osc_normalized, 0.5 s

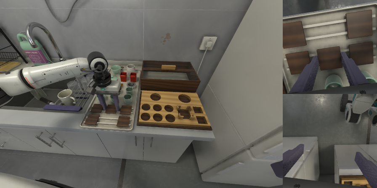R 270 -320 1000, 0 0 -100, 0 100 0, 128. L 463 256 825, 0 0 -100, -16 99 0, 55. Base. Camera 150 19 1270, 70 17 -69, 23 -97 0

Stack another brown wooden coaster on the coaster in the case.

[0.000, 0.000, 0.000, 0.000, 0.000, 0.000, -1.00, 0.031, -0.231, 0.202, 0.000, 0.000, 0.000, 0.29, 0.000, 0.000, 0.000]
